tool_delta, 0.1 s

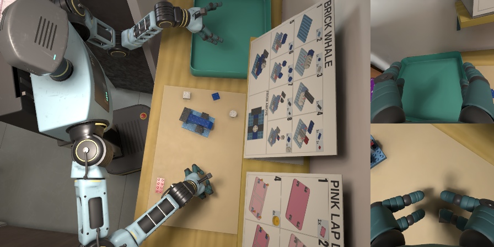R 64 1085 18, 40 88 27, 53 2 -85, 24, tips 19 -20 109, 19 20 109, -19 21 109, -19 -21 109. L 114 870 595, 87 47 17, 4 28 -96, 112, tips 19 66 131, 19 -66 131, -19 -66 131, -19 66 131. Base. Camera 1147, -1 97 23, 100 1 0

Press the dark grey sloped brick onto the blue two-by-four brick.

R478527503495499506500t500500500i500500500m500500500r500500500 L500500500500500500500 B500500500
